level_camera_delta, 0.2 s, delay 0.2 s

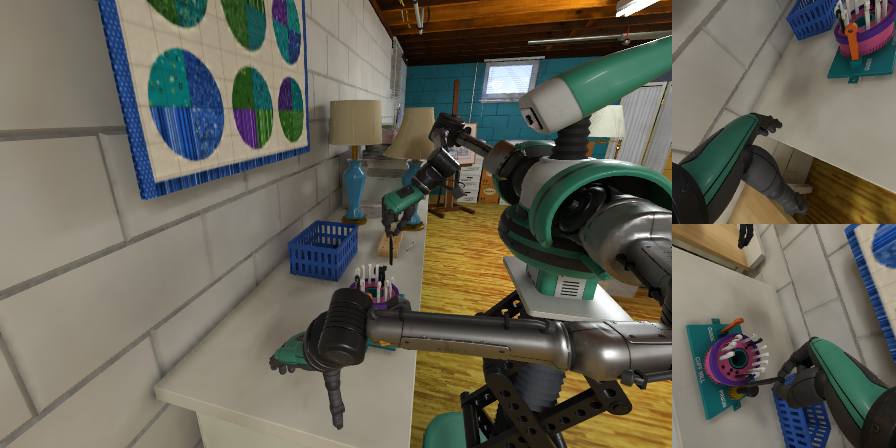R 153 303 780, -12 95 28, -94 -2 -34, 1, tips 15 35 124, 16 57 126, 6 45 63, -10 43 56, -22 42 51. L -37 412 370, -1 100 -1, 56 -1 -83, 96, tips 15 17 120, 21 -111 122, 4 -112 123, -12 -112 118, -28 -109 99. Base. Camera 548, 0 34 94, 100 1 0

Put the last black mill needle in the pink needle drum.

R496550479499497501499t502512496i502489496m500500500r500500500l500500500 L500499501t500500500m501500500r500500500l500500500 B500500500
